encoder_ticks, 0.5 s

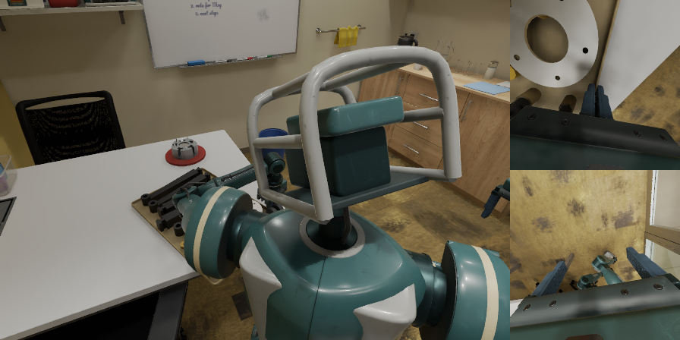R joints 112 80 -89 110 -79 110 -104, 368 -401 232, 1 0 -100, -70 -72 -1, 110. L joints 50 44 -52 103 63 -104 113, 453 235 18, 0 3 -100, 92 -39 -1, 4. Torso joints 252. Base. Camera -307 -6 733, 77 31 -56, 37 -93 -1
3318,2961,1039,3297,1152,3294,861,110,2617,2544,1459,3221,2764,863,3339,4,252,0,0,2048

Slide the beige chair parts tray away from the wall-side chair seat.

3318,2961,1039,3297,1152,3294,860,110,2623,2536,1462,3214,2776,861,3323,16,252,0,0,2048
